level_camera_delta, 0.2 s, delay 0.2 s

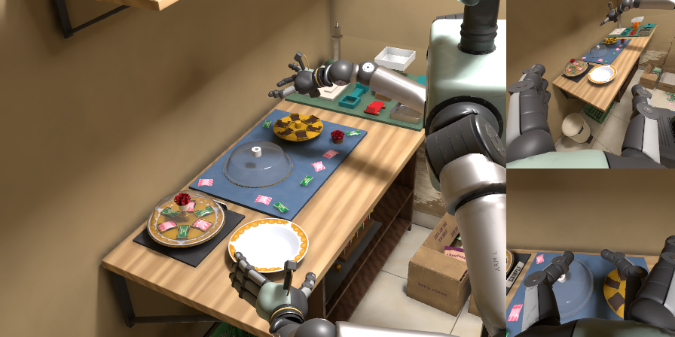R 1 968 1829, -82 38 43, 45 -6 89, 42, tips 0 -36 145, 23 103 129, 0 24 147, -23 103 129. L -32 879 901, -13 22 97, 95 32 5, 126, tips 0 76 145, 23 -74 147, 0 -74 147, -23 -74 147. Camera 1230, -5 57 82, 100 8 0

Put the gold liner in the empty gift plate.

R533586571482547479486t500508499i500499500m500497500r500499500 L500500500
